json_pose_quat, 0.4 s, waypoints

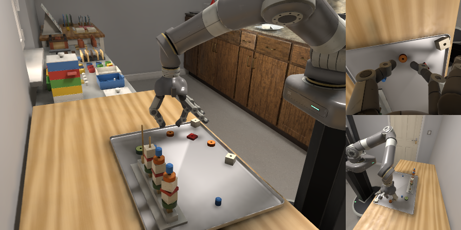R 544 -158 61, 0 0 -100, -100 7 0, 36, tips 0 -31 176, 30 124 157, 0 28 178, -30 122 159. Base. Camera 754 709 519, -22 -87 -44, -97 24 1
{"arm": {"position": [0.544, -0.158, 0.061], "rotation": [0.001, -0.683, 0.730, -0.001], "gripper": 0.036, "thumb": [0.000, -0.031, 0.176], "index": [0.030, 0.124, 0.157], "middle": [0.000, 0.028, 0.178], "ring": [-0.030, 0.122, 0.159]}, "base": [0.000, 0.000, 0.000]}

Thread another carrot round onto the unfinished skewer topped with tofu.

{"arm": {"position": [0.544, -0.158, 0.038], "rotation": [0.001, -0.684, 0.730, -0.001], "index": [0.030, 0.125, 0.157], "ring": [-0.030, 0.125, 0.157]}}
